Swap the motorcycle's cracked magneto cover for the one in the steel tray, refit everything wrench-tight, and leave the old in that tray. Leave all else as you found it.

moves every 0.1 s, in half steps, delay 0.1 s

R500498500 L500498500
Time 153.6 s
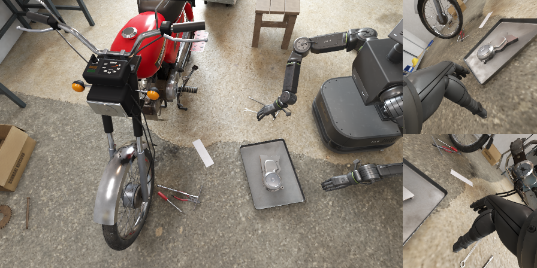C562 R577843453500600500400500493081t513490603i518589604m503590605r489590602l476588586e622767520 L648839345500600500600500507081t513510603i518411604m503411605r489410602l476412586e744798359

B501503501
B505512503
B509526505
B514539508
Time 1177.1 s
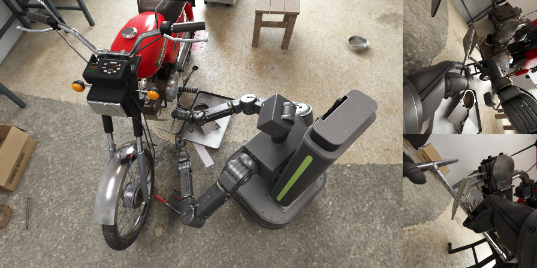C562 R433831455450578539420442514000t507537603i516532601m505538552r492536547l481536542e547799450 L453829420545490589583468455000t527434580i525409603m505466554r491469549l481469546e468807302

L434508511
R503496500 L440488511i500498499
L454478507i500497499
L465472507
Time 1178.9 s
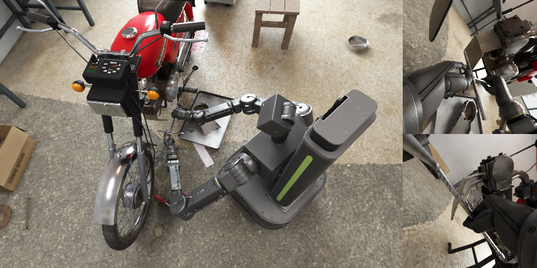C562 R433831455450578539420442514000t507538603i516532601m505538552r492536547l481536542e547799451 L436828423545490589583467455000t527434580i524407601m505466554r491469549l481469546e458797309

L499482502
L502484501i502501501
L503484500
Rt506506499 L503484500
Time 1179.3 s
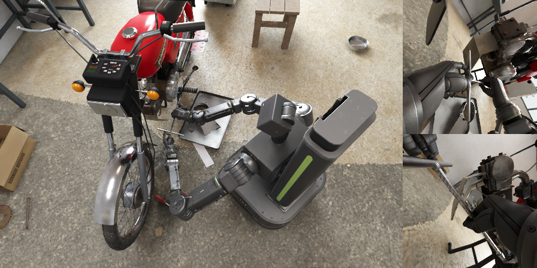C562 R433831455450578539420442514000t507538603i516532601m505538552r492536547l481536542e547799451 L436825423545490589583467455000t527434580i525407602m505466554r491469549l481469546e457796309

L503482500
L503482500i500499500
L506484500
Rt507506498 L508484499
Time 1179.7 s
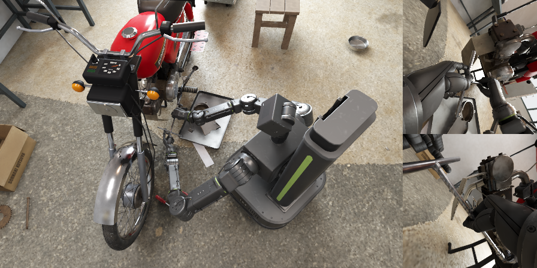C562 R433831455450578539420442514000t507538603i516533601m505538552r492536547l481536542e547799451 L436822423544490589583467455000t527434580i525406602m505466554r491469549l481469546e457795308

L510484498i501501500
L510484498
L508484499
L510484501i503504501
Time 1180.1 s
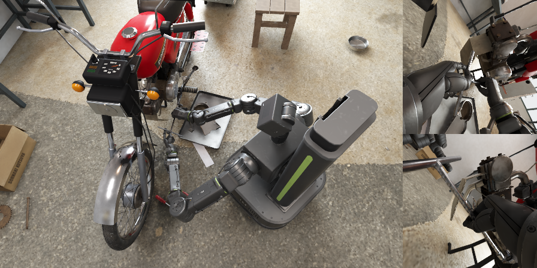C562 R433830455450578538420442514000t507538603i516532601m505539551r492536547l481536542e547799451 L437820423544490589583467455000t527434580i523403600m505466554r491469549l481469546e458794307

R501496498 L500498500500500500500i503506502
L499500502
Li504508502
L500498500500500503500i503507502
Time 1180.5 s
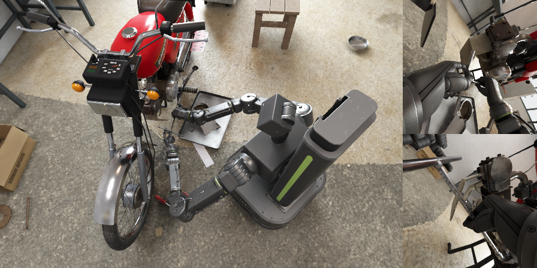C562 R433830455450578538420442514000t507538603i516532601m505539551r492536547l481536542e547799451 L437820423544489589583466455000t527434580i524405601m505466554r491469549l481469546e458794306

hold
Li502506502
Li501506502
Rt508519492i503486491m500499503r500500501l501499502 L497498492502502501500i501506502
R500502503t511533479i507473477m500499504e496496499 L490504478501502498500i501506502
Rt514541466i509468464m500499503l501499501e496496499 L488514474504502490500i501506502
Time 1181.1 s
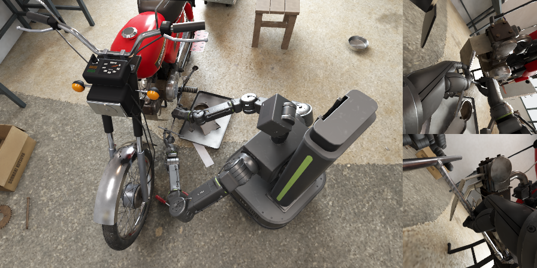C562 R433830455450578538420442514000t507540602i516530600m505538551r492536548l482535543e547799451 L437820422545490589582467454000t527434580i525409602m505466554r491469549l481469546e458794307

Rt512539468i508471467 L490526478505502476500i501505502
Rt511537470i507474471m500500503r500500499l500500499 L496532489508502464500
Rt511535471i506477475 L501534498508502457500i500498500
Rt512536471i506477476 L505532504510502455500i499495499
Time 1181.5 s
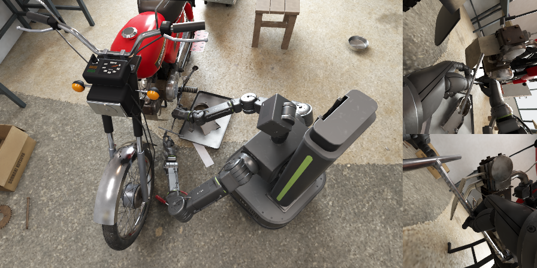C562 R433830455450578539420442514000t509543600i518524596m505538550r492536548l482535543e547798451 L435824419544480588576457452000t527434580i526414604m505466554r491469549l481469546e457791307

L505532507510504455500i499495498
Rt510534474i506476474 L505532507508504457500i499497499
L505532507508504457500i499498499
L505530507508502457500
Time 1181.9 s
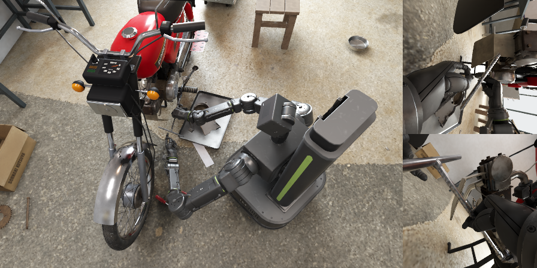C562 R433830456450578539420442514000t509545599i517525597m505539550r492536547l482535543e547798451 L436829420538464585562441448000t527434580i525408602m505466554r491469549l481469546e456794310

Rt510532475i507475473m501499502 L506530505510502455500
L508530507510504455500
L508532507510504455500
L505526507509504460500
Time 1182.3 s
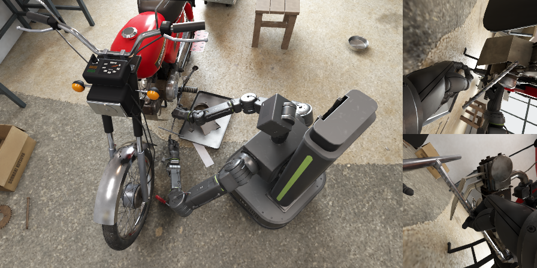C562 R433830456450578539420442514000t509545599i517525597m505539550r492536547l482535543e547798451 L436834421528450582544431443000t527434580i524408602m505466554r491469549l481469546e456798314

L503522505508502467500e499512523
L503514503504502477500e495504517
Rt509532475i506477474 Le496500510
hold
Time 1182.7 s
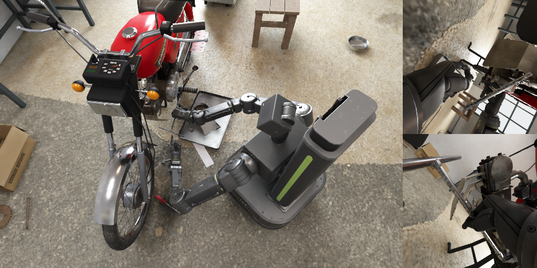C562 R433830456450578539420442514000t510546598i518524596m505538550r492536547l482535543e547798451 L436838422519442579530426439000t527434580i524408602m505466554r491469549l481469546e456801318

Rt508532476i506477476
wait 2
Ri507476473
hold
Lt502500500i500498499m500501501
Rt509533474i506477475 Lt509495498i500490495m500501517r500501506l501500501
Lt516489494i499484491m499477546r500495531l500500516
Lt517484489i499477484m499428545r496460552l493481539
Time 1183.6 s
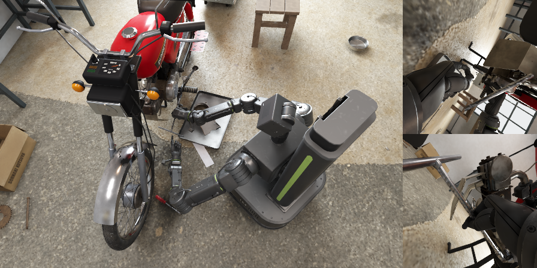C562 R433830456450578539420442514000t509545599i518524596m505538550r492536547l482535543e547798451 L437838422519442579529426439000t528434580i524407601m505467555r491469549l481469546e456800318

Lt510482484i498482486m499410517r493413529l485443534
Lt504487486i499489490m500427487r493419506l483433513
Rt509532474i507478475 Lt500494492i499498497m500473487r499455488l490452493
Rt508531474i507479476 Li500502501m500494495r500487491l498483491
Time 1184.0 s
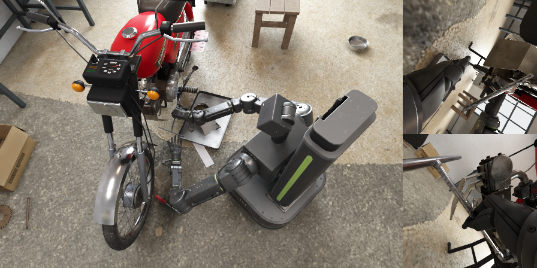C562 R433830456450578539420442514000t509545599i517525596m505538550r492536547l482535543e547798451 L437838422519442579529426439019t548414564i522382584m504384596r485397597l468422588e456800318

Lt503501500i499517510m500509506r501500500l500494495
Rt508529475i507480478 Lt503503502i498535509m500528509r502516506l502504502
Rt507528476i507482479 Lt503504504i498543501m500543504r503536506l504521506
Rt507527477i507482480 Li498533493m500538498r503540500l506534502
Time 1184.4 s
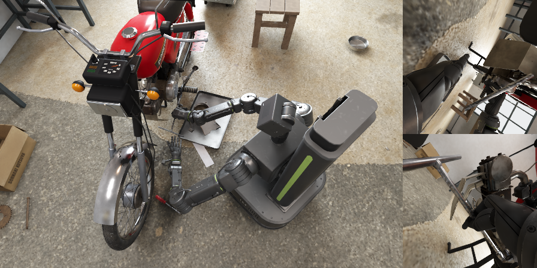C562 R433830456450578539420442514000t509546597i518524595m505539550r492536547l482535543e547798451 L437838422519442579529426439013t548413562i521392593m504383595r485387590l466403577e456800318

Rt506526479 Lt505504502i499516493m500524493r502529494l505530497
Rt505525480i506484483 Lt504503501
Rt505524480i507485483 Lm500504497r500506496
Ll501503497
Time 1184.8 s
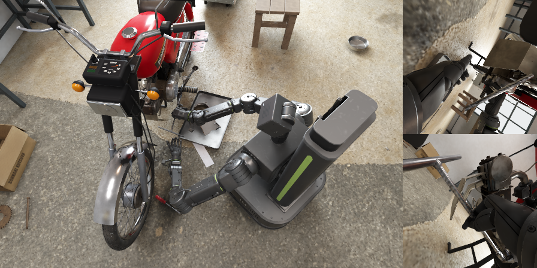C562 R433830456450578539420442514000t510547596i518523594m505539550r492536547l482535543e547798451 L437838422519442579529426439000t553418566i519432589m504428594r489432590l472439579e456800318

Rt505524481i506484483 L505488510499498502500l501502498
Rt505525482i506485485 L509470526
Ri505484485 L516450546496498502500
Rt505526482i505483483 L521434558494498500500
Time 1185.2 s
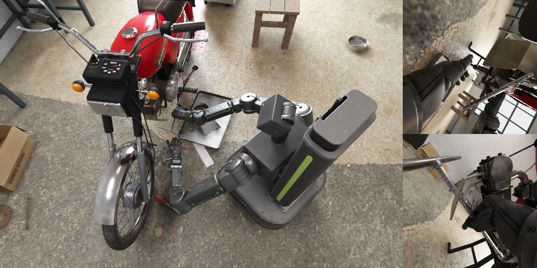C562 R433830456450578539420442514000t510548595i518523593m505539550r492536547l482535543e547798451 L437837423519443580530426440000t554419566i519432588m504429593r489434588l474442577e456800318

Rt506527481i506481481 L524430555
Ri506480479 L523434541
Rt507529479 L520446526499500502500
Ri506479478 L514460515
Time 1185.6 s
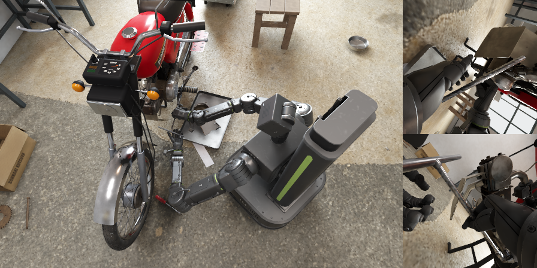C562 R433830456450578539420442514000t509546597i518524595m505538550r492536547l482535543e547798451 L440828432518445581530424442000t554419566i519432588m504429593r489434588l473442577e455799319

Rt507530478 L509474508
hold
Rt508531477i506478477
Lt500501501
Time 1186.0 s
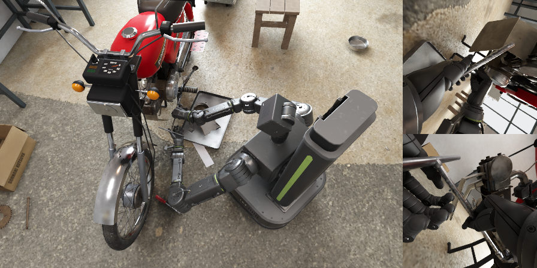C562 R433830456450578539420442515000t509546598i518524596m505538550r492536547l482535543e547798451 L442821434518445582530424442000t554419566i519432588m504429593r489434588l473442577e455798318

Li500508496m500509496r501508496l501506496
Li500511494m500512494r501512494l501509494
Li500510494m500512493r501511493l501509494
Li500509493m500510492r500510492l501508494
Li500508492m500509491r500508492l501506493
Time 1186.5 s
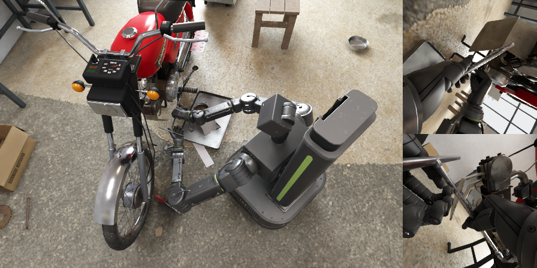C562 R433830456451578539420442515000t509545598i518524596m505538550r492536547l482535543e547798451 L442821434518445582530424442000t554420567i519441584m504439588r490443584l474449572e455798318

Li500507492m501508491r500507491l501505493
Li500506492m501507491r500506491l500504492
Rt508532475 Li500505491m500506490r500505491l500504492
Li499505491m500506490r500505491l500504492
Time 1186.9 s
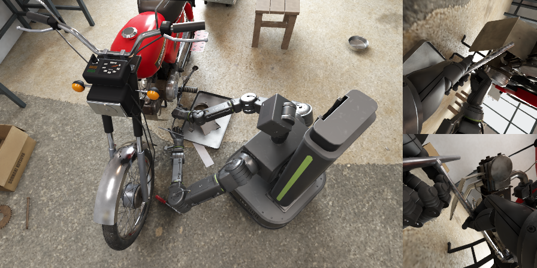C562 R433830456451578539420442515000t509545598i518524596m505538550r492536547l482535543e547798451 L442821434518445581530424442000t554420567i519451573m505451576r490454572l475457562e455798318

Li500505491m500505490r500505490l500503492
Li500505491m500505490r500505490l500503492
Rt508532476i506479478 Li500500499m500500499r500500499l501500500
Li500500499m500499500r500499500l501500500
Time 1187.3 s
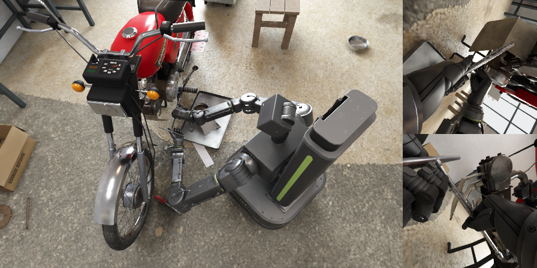C562 R433830456451578539420442515000t509546598i518523595m505538550r492536547l482535543e547798451 L442821434518445582530424442000t554420567i519458562m504458563r490460560l475462552e455798318

Li500500499m500500499r500500499
Li500500499m500500498r500500499l499500500
Li500500499r500500499l499500500
Li500500499m500500499r500500499
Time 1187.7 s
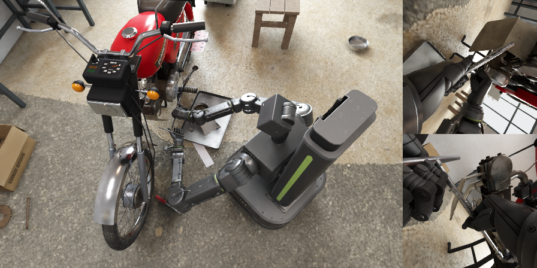C562 R433830456451578539420442515000t509545598i518524596m505538550r492536547l482535543e547798451 L442821434518445581530424442000t554420567i519458560m504458562r490460558l476462552e455798318

Li500500498m500500498r500500498l500500499
hold
Li500500498m500500498r500500498
Lm500500498l500500499
Li500500498m500500498r500500498
Lm500500498
Rt509533475i506479479 Li500500498m500500498r500500498l500500499
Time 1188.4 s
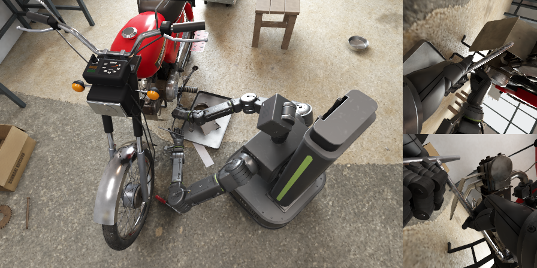C562 R433830456451578539420442515000t509545599i518524595m505538550r492536547l482535543e547798451 L442821434518445581530424442000t554420567i519458559m504457558r490460555l475462551e455798318

Lm500500498r500500498
Li500500498m500500498
Rt508533474i506477475
R500502500 L503502500m500500498r500500499
R500506500 L503510500500500503500i500500497m500500497r500500498l500500499
R502508501t509533473i506478477 L504516501502500513500
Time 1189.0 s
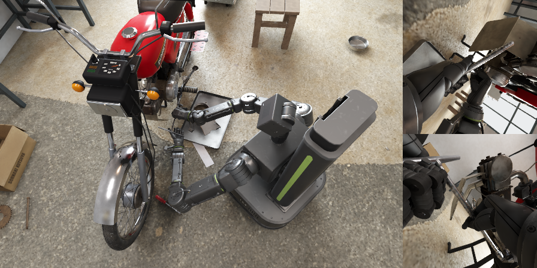C562 R433830456451578539420442515000t508545599i518524596m505538550r492536547l482535543e547798451 L442821434518445581530424442000t554420567i519458558m504457556r490460553l475462550e455798318

L504514501503500524500m500500497r500500498l500500499
L504510501507500535500
R500500503 L504510501506500542500i501500497l500500499
Rt509532475 L506510500507500546500r500500498
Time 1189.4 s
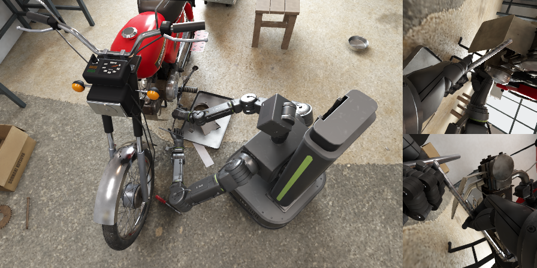C562 R433831456450578539420442514000t509546598i518524596m505538550r492536547l482535543e547799451 L443824434524446580538429441000t554419566i519458558m504458555r490460551l475462549e456800320

L506512500508500549500i500500496m500499496r500499497l500500498
L504510498508502552500i500500496
L504512498506502553500t502503504
R502496501 L504512498507504556500i500500496m500498495r500498496
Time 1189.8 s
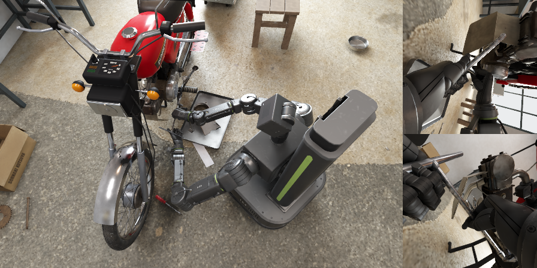C562 R433832456450578539420442514000t509546598i518524596m506538549r492536547l482535543e547799451 L443826434537449578556445438000t551415562i519459557m504460555r490462552l476464550e457804321

Rt508532475i506479478m500500503 L504514498508504558500
L501514498507504559500i500500496
L501514498507504562500
L501512498504504554500
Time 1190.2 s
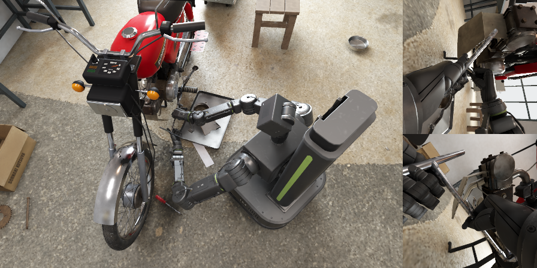C562 R433832456451578539420442514000t509546598i518524596m505538549r492536547l482535543e547799450 L444828434547456576568464436000t546412560i519460557m505463557r491466556l476463550e458806323

L501508498501506541500
Lr499499497l500500499
Lm500499496r499499497
Lm500499496l500500499
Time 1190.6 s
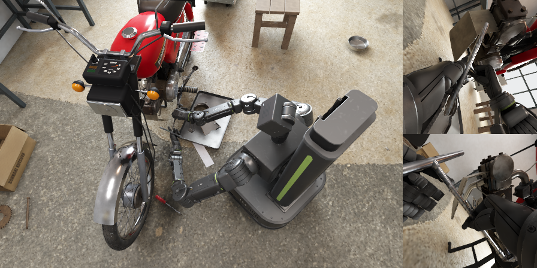C562 R433831455450577539420442514000t509546598i518524596m505538549r492536547l482535543e547799451 L444830435556464574572478435000t551417566i519461560m504459552r490461549l475462547e458807326

Ri506480480 Lm500499496r500499497l500500499
Li500499497m500499496r500499497
Lm500499498r500499498
Ri506478477 Li500499498m500499498
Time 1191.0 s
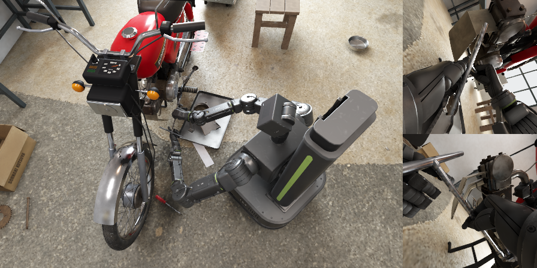C562 R433831456450578539420442514000t509546598i518524596m505538549r492536547l482535543e547799451 L444830434558466574572479434000t552418567i519459552m504461549r489462547l475462546e458807326

Li500499497m500498496r500499497l500500499
hold
Li501499497m500498496
Li501499497r500499497l500499499
R501496498 L500498500500500500500i501499497
